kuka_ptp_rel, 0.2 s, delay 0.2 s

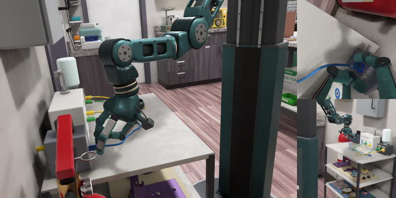R joints 1 37 57 4 -102 27, 624 -39 39, 44 -24 -86, 76 -41 50, 39, tips 0 29 104, 24 14 150, -24 14 150. Torso joints 752. Base. Camera 897 447 350, -63 -70 -33, -73 68 -7

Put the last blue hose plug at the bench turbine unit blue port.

PTP_REL {A1 -0.05, A2 -0.69, A3 2.28, A4 0.07, A5 -1.56, A6 0.43}
GRIP(40.0)
